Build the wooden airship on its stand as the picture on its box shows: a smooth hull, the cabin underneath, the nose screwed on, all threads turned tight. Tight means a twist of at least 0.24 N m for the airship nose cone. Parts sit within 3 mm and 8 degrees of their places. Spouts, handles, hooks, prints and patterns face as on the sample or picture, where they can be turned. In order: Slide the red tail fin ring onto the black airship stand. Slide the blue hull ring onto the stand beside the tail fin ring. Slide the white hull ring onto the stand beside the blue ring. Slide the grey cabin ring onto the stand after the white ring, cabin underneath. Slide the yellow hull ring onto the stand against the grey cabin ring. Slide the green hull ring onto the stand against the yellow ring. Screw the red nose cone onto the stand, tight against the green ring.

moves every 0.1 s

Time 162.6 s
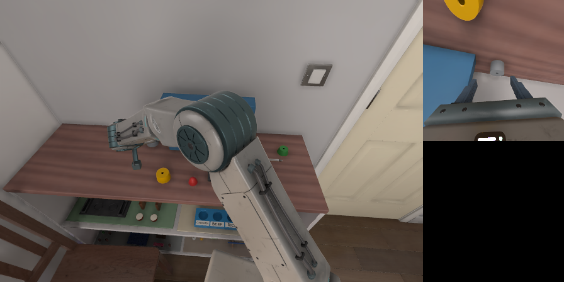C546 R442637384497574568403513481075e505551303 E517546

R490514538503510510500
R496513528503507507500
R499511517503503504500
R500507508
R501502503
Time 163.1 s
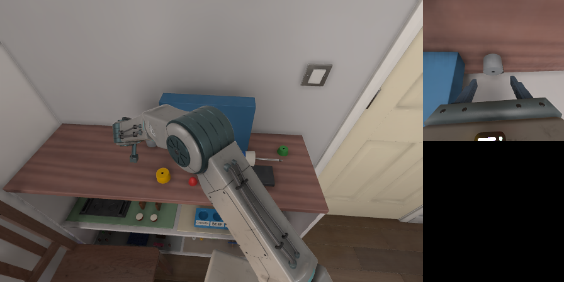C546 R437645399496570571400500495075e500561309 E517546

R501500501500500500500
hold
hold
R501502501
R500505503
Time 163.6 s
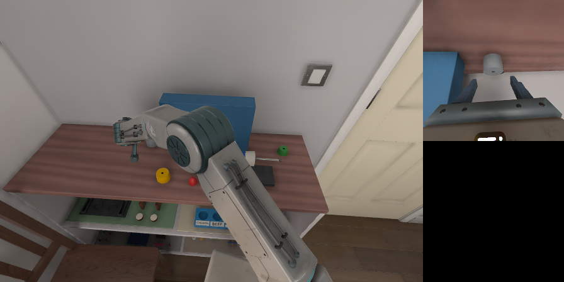C546 R437645399496570571400500495075e500562310 E517546

R500511505
R500516507
R500518508
R500519509
R499518509
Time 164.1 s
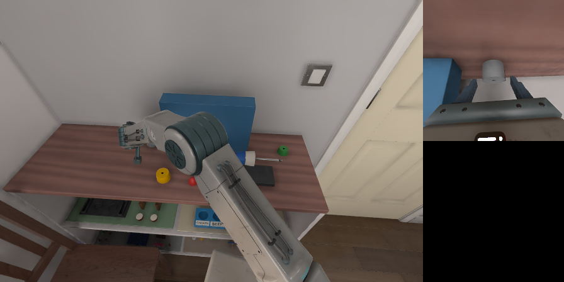C546 R437653403497570571400500495075e498568313 E517546

R499517508500500500497
R500513506
R501510505500500501497
R500507503
R500505502500500500497
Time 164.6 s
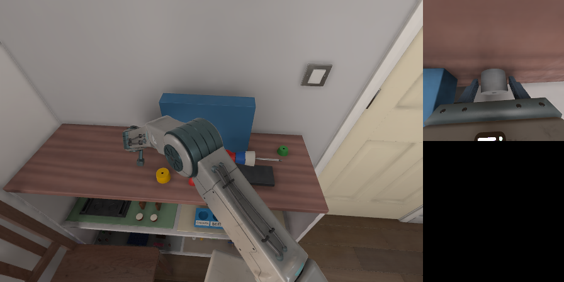C546 R437660406496570571400499495069e496573315 E517546

hold
R500500500500500500497
hold
R500499500500500500497
hold
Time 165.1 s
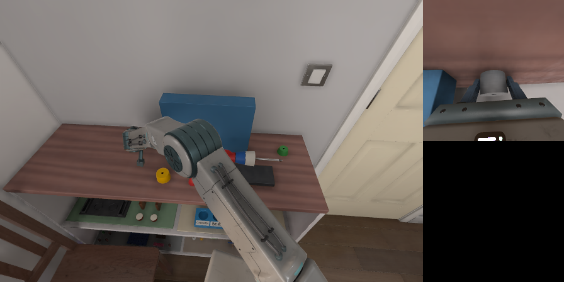C546 R437660406496570571400500495060e496574315 E517546

R501499500500500500497
hold
R500500500500500500497
R500500500
R500500500500500500497
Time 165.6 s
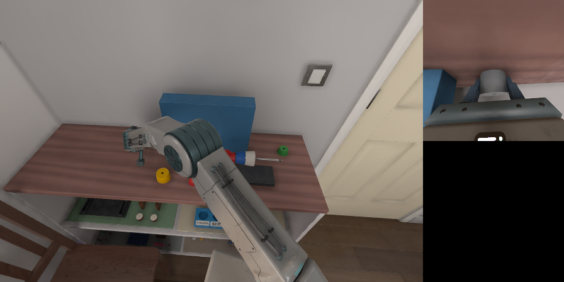C546 R437660407496571571400500495054e496574315 E517546

hold
hold
R500499499
R501495497
R501489495
R500480491
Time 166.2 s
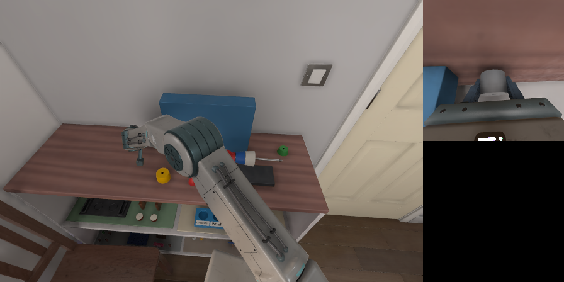C546 R437657405496570571400500495053e496572315 E517546

R500474488
R500473487
R501477489
R500487494
R500495498
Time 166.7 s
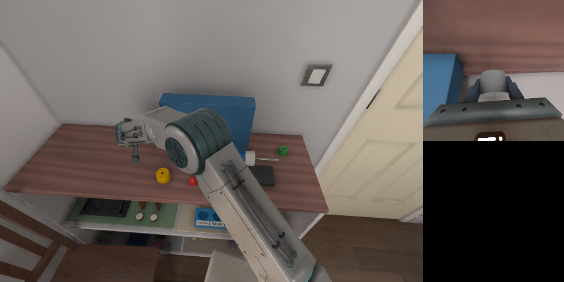C546 R437647400496570571400499495053e499563310 E517546

hold
hold
R503495495498501501500
R505490489496503502500
R511484482492506504500
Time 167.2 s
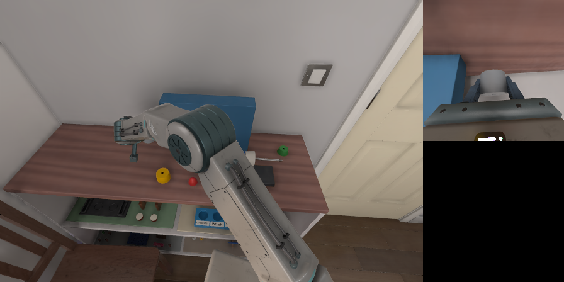C546 R439644397497573568400497498053e501561309 E517546

R516482477489509505500
R520480474487511506500
R522480474486512506500
R525481475486513505500
R528480476487514505500
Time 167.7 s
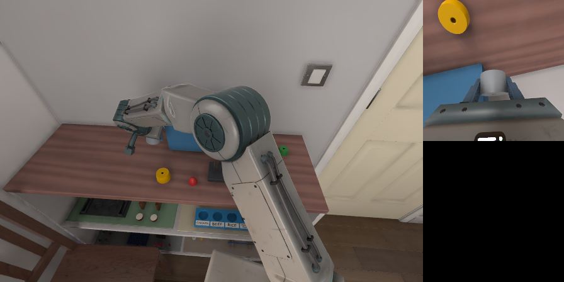C546 R449635385501586551402490518053e512549306 E517546

R531480476487515504500
R534480478487515504500
R536481481487515504500
R539481482488515504500
R541481484488515505500
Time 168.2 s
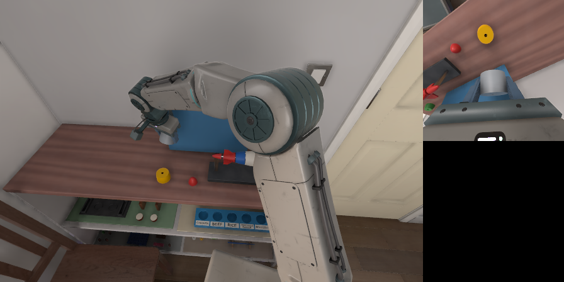C546 R466625374504595530412489546053e525540301 E517546

R542482486488516505500
R543484488488516504500e528489492
R544485490489515504500
R546486492489515505500
R547488493489516505500
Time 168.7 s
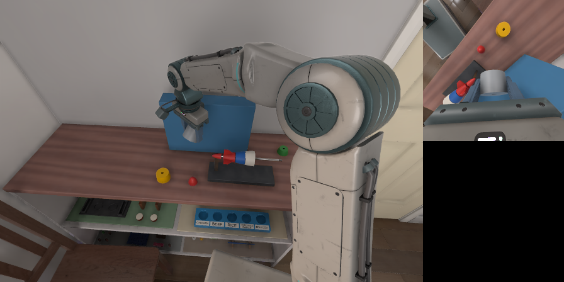C546 R492616368500600507431495572053e539533296 E517546

R547490494488516505500
R547491495488515505500
R547492497489515505500
R547494498489515505500
R547496498489515505500
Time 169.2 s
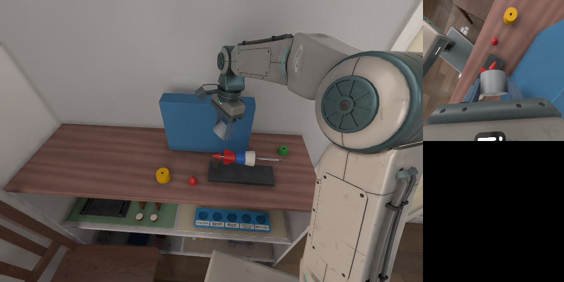C546 R516612366490599488454506589053e550531293 E517546

R547498499488515506500
R547500499488514506500
R546502500489514506500
R545504499489514506500
R545506499488514506500
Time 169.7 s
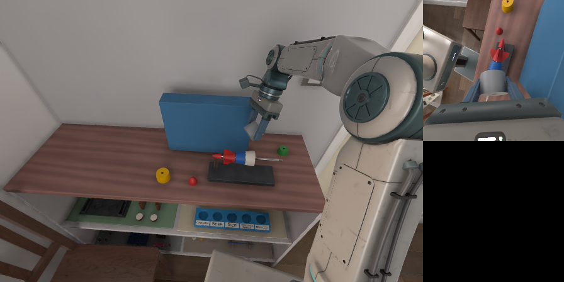C546 R541613365474592472477522595053e560533297 E517546

R544509499488514507500
R542511499488513507500
R540512497488513507500
R538514496488513507500
R536517495488513508500e530519514
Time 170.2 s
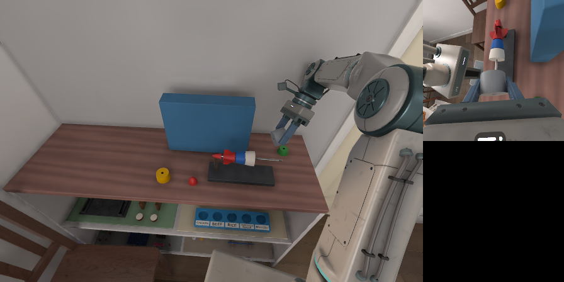C546 R560618364456582463495539592053e573541305 E517546

R533519493487512508500
R529521492487512508500
R524522490487512508500
R519522488487511509500
R514522488487510509500
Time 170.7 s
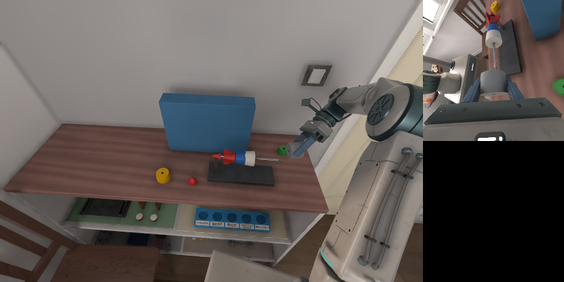C546 R575631359434561457506562578053e587552311 E517546

R505521488489508508500
R497518489491506506500
R491512492494504504500
R490506496497502502500
R493502498
